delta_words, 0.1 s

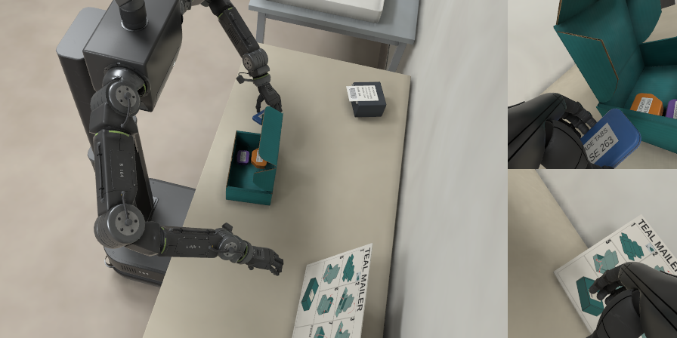R 111 1420 572, 14 99 -8, 99 -13 9, 62, tips 12 2 105, 18 77 105, 3 77 105, -10 77 102, -23 75 92. L 124 1465 1169, -11 97 -23, -74 7 67, 49, tips 12 -9 104, 18 -71 105, 3 -71 105, -11 -70 103, -23 -67 92. Base. Camera 2373, 5 84 54, 100 -6 0

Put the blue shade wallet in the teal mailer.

R up 20t500499500i500500500m500500500r500500500l499503499 L up 20 near 1 close 15t500482497i500510499m500507499r500502500l500500500 B500500500
